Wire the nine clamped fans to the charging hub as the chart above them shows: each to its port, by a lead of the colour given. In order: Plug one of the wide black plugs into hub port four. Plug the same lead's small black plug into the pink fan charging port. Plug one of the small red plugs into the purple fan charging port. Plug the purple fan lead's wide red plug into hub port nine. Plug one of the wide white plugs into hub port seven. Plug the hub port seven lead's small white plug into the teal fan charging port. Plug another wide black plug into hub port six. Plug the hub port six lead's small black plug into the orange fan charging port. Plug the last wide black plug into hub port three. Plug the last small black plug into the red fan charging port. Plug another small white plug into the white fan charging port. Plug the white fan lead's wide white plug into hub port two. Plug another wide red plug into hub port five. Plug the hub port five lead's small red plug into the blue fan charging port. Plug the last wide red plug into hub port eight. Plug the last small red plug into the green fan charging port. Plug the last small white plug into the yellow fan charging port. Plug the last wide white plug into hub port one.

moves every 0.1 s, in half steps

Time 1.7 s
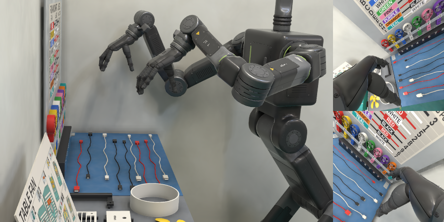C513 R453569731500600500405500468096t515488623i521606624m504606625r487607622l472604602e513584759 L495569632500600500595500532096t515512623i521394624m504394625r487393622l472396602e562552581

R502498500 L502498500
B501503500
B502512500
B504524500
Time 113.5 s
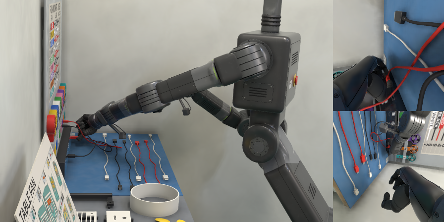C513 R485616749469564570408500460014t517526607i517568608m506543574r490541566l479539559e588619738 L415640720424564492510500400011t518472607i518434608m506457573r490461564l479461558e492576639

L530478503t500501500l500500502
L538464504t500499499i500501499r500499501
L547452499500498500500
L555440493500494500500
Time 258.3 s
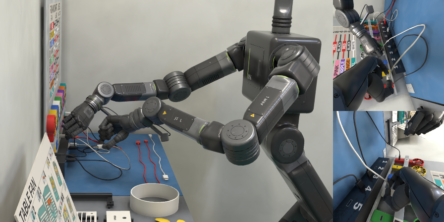C513 R416621657425564485520500402000t520539605i519556606m506543574r490540566l479539559e512582723 L453615619432564464547501412006t515468607i518440607m506454563r490457555l478458550e553588564

R488496504t499507497i501493497m500500497r500500497l501500497
R488496504t499508497i501492497m500500497r500500497
Rm500500497r500500497l501501498
Rm500500497r500500497l501500498
Rm500500497r500500497l500500498
Rt499507497i501493497l500500498
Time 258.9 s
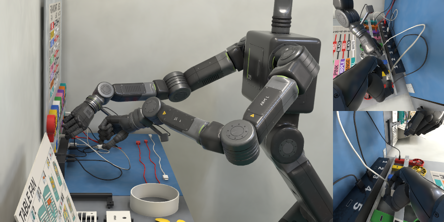C513 R416621657425564485520500402000t520539605i519556606m507543567r490540560l479540554e512582723 L452615618432564464547501412006t515468607i518440607m506454563r490457555l478458550e553588564

R490496503t499503499i501497499m500500501r500501500l500501500
R492498503t498494501i499505501m500501503r500501503l501499502
R497498504t498490501i499511501m500500504r500499504l500499505
R503496504t497487503i498512502r500498504
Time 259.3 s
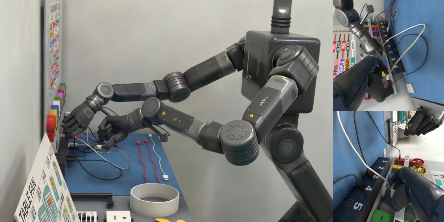C513 R415621657425564485520500402001t519536604i519559605m507544570r490540562l479539556e512583724 L452616618432564464547501412006t515468607i518440607m506454563r490457555l478458550e553588564

R509492505t497487504i498511502m500500502r500499503
R519490504t499495501i499505501m500500504l500500502
R529480506i500500501
R537470507t500502499i500498500r500501501e508506545
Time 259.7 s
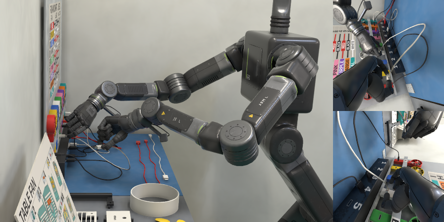C513 R419619658425564485519500402016t517525607i517569608m507543574r490539565l479539560e513585728 L452616618432564464547501412006t515468607i518440607m506454563r490457555l478458550e553588564

R550462510
R560460514500502500500
R575464516
R579470518500502500500
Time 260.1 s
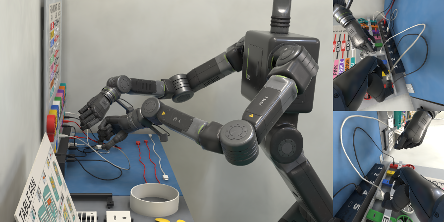C513 R431612661424564486518500402014t517527606i517567608m507543574r491540566l479539560e517587740 L452616618432564464547501412006t515468607i518440607m506454563r490457555l478458550e554588564

R569478517500502500500 L502498502
R548484512
R525490507
R510496503 Lt502493496
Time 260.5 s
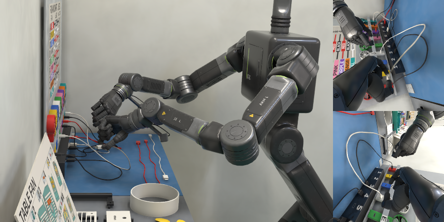C513 R439609663424564487518500402014t517527606i517567608m507543574r491540566l479539560e521589748 L452616619432564464547501412006t515468607i518440607m506454563r490457555l478458550e554588564

hold
hold
hold
hold
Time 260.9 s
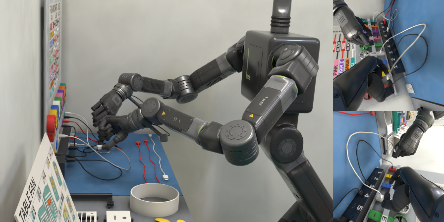C513 R439609663424564487518500402014t517527606i517567608m507543574r491540566l479539560e521589748 L452616619432564464547501412006t517468607i518440607m506454563r490457555l478458550e554588564

hold
L502498502
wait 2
L502496502e501506506
Le509528521
Le517548536
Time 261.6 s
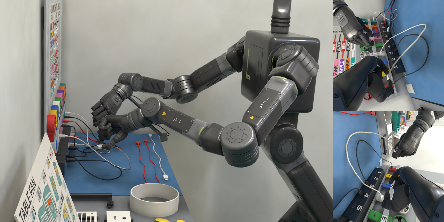C513 R439609663424564487518500402014t517527606i517567608m507543574r491540566l479539560e521589748 L452616619432564464547501412006t517468607i518440607m506454563r490457555l478458550e554590565

Le520558548
Le521558556
Le520556562
L502498500e519552568
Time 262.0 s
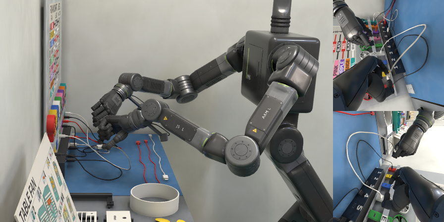C513 R439609663424564487518500402014t517527606i517567608m507543574r491540566l479539560e521589748 L452616619432565464547501412006t517468607i518440607m506454563r490457555l478458550e558601575

Le518548572
Le514544579
Le512538579
hold
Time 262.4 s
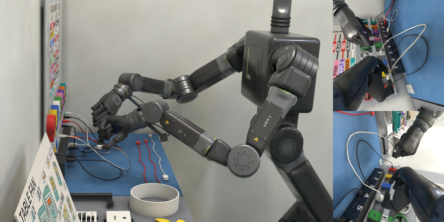C513 R439609663424564487518500402014t517527606i517567608m507543574r491540566l479539560e521589748 L452616619433565464547501412006t517468607i518440607m506454563r490457555l478458550e562610589

Lt499493496i502512492
L502498498498498500500
hold
hold
